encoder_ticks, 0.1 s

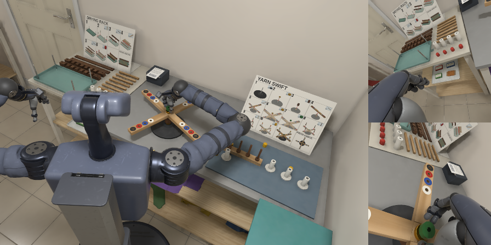R joints 93 54 -88 108 74 -62 33, 565 -183 139, -1 -1 -100, 90 43 -1, 36, tips 14 21 124, 24 73 125, 7 72 125, -10 40 66, -22 40 59. L joints 81 98 -50 132 90 -82 37, 380 372 242, 0 0 -100, -100 0 0, 96, tips 15 12 123, 21 -106 124, 4 -106 125, -13 -107 122, -28 -104 102. Torso joints 620. Base. Camera -444 -218 1009, 72 -4 -69, 1 -100 7
3112,2657,1045,3272,2895,1339,2420,36,14,21,124,24,73,125,7,72,125,-10,40,66,-22,40,59,2966,3162,1479,3555,3074,1118,2465,96,15,12,123,21,-106,124,4,-106,125,-13,-107,122,-28,-104,102,620,0,0,2048

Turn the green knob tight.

3080,2660,1082,3189,3094,1378,2037,36,15,21,124,24,73,125,7,72,125,-10,40,66,-21,39,60,2966,3162,1479,3554,3074,1118,2465,96,15,12,123,21,-106,124,4,-106,125,-13,-107,122,-28,-104,102,620,0,0,2048
